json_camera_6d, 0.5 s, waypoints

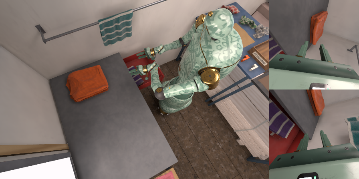R 39 -314 1267, -92 21 32, -38 -30 -88, 40. L -31 -147 1204, -92 21 33, -38 -30 -87, 40. Base. Camera 1996, 1 -37 -93
{"right": {"position": [0.039, -0.314, 1.267], "rotation": [0.087, 0.929, -0.360, -0.377, -0.304, -0.875], "gripper": 0.040}, "left": {"position": [-0.031, -0.147, 1.204], "rotation": [0.086, 0.931, -0.355, -0.382, -0.298, -0.875], "gripper": 0.040}, "base": [0.000, 0.000, 0.000]}

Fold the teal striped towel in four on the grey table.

{"right": {"position": [0.042, -0.336, 1.229], "rotation": [-0.073, 0.928, -0.366, -0.080, -0.371, -0.925], "gripper": 0.044}, "left": {"position": [-0.080, -0.164, 1.164], "rotation": [-0.067, 0.931, -0.359, -0.089, -0.364, -0.927], "gripper": 0.044}, "base": [0.000, 0.000, -0.001]}
